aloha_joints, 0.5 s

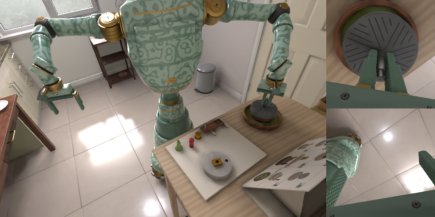R joints 70 107 -82 121 113 -88 42, 260 -503 254, 0 0 -100, -1 -100 0, 110. L joints 41 83 -69 110 94 -75 11, 323 442 124, 0 -1 -100, -64 -77 1, 13. Torso joints 434. Base. Camera 928 -99 738, -75 3 -66, 14 98 -11
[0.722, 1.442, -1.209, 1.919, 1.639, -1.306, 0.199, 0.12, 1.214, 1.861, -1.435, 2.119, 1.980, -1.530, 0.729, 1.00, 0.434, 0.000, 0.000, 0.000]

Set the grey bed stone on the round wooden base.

[0.690, 1.479, -1.223, 1.911, 1.623, -1.243, 0.146, 0.00, 1.213, 1.861, -1.436, 2.118, 1.980, -1.529, 0.727, 1.00, 0.435, 0.000, 0.000, 0.000]
